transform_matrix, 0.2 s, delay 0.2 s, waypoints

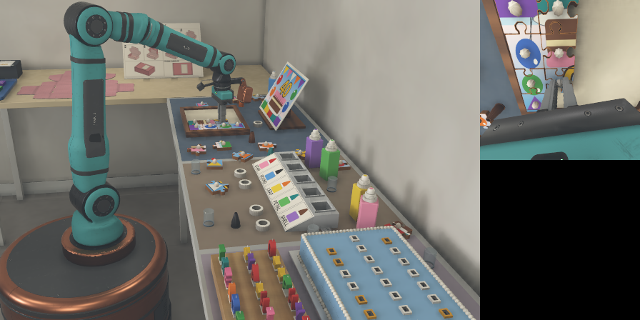R 617 45 40, 0 0 -100, 20 98 0, 12. Base. Camera -400 -1533 710, 52 74 -41, 82 -57 2
matrix: -0.980 0.199 0.005 0.617 0.199 0.980 -0.002 0.045 -0.005 -0.001 -1.000 0.040; gripper: 0.012
base: 0.000 0.000 0.000

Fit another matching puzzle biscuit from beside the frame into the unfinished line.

matrix: -0.980 0.199 -0.003 0.617 0.199 0.980 -0.005 0.045 0.002 -0.005 -1.000 0.040; gripper: 0.029
